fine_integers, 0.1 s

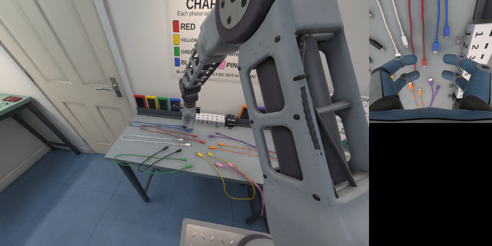R 800 250 926, 8 -2 -100, 99 -7 8, 46, tips 18 -31 131, 18 31 131, -18 31 131, -18 -31 131. Base. Head 9 42. Camera 282 203 1415, 73 11 -67, 15 -99 0
79959,25022,92556,22439,20933,702,4581,1842,-3126,13106,1842,3055,13077,-1842,3055,13078,-1842,-3058,13077,0,0,0,1510,7399

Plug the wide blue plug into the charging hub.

82155,28467,90422,21991,21359,1066,4587,1842,-3116,13131,1842,3022,13082,-1842,3022,13082,-1842,-3025,13082,0,0,-5,1499,7400
